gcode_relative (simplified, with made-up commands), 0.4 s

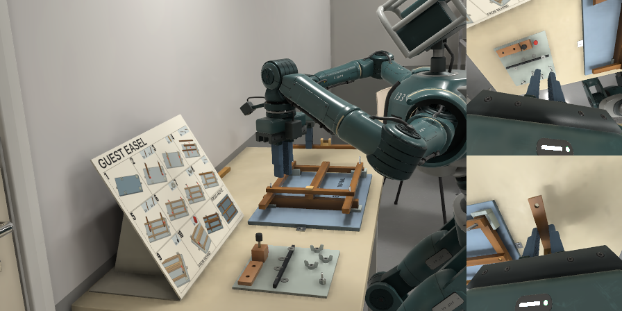R 419 -303 857, 0 0 -100, 4 -100 0, 20. L 361 397 976, 0 0 -100, -51 -86 0, 16. Base. Camera 111 1533 1323, 29 -92 -26, -96 -29 -6

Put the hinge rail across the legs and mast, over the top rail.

T1 G91 G1 X-9.1 Y81.1 Z36.0 A-0.4 B-0.2 C-1.8 S0.0
